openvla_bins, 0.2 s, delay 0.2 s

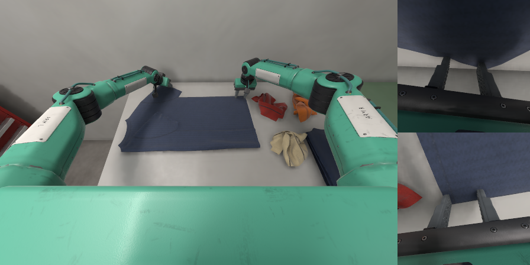R 255 -224 890, 0 43 90, -100 1 0, 43. L -204 -306 938, 21 -7 97, -94 -28 18, 44. Base. Head 0 58. Camera 1453, 0 -53 -85

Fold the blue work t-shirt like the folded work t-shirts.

126 127 127 128 128 128 94 128 128 128 128 128 128 91 128 128 128 128 128
